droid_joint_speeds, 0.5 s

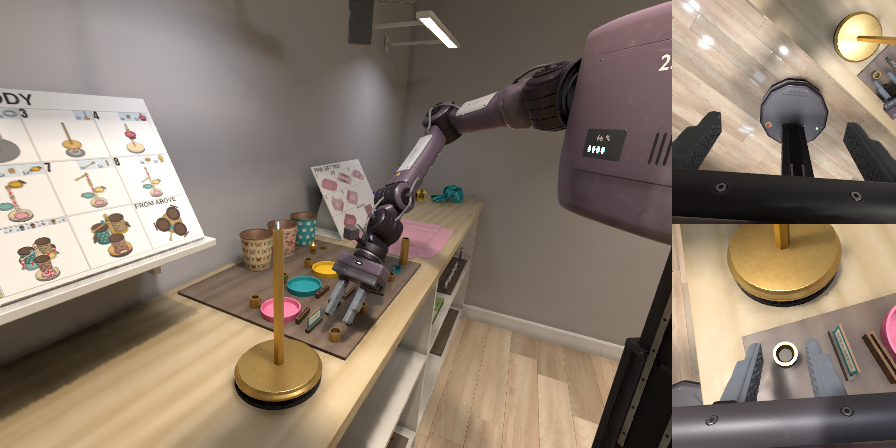R joints 61 74 -105 111 -10 -9 -113, 461 -215 65, 49 45 -74, 68 -74 0, 38. L joints 154 7 -138 79 -78 68 140, 498 117 521, 0 0 -100, 0 -100 0, 110. Torso joints 840. Base. Camera 557 398 443, -12 -95 -29, -99 12 4

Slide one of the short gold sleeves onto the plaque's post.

[-0.02, -0.20, -0.13, -0.21, 0.16, 0.02, 0.00, 0.66, 0.01, -0.01, -0.01, 0.00, -0.01, 0.01, -0.01, 0.00, -0.003, 0.000, 0.000, 0.000]
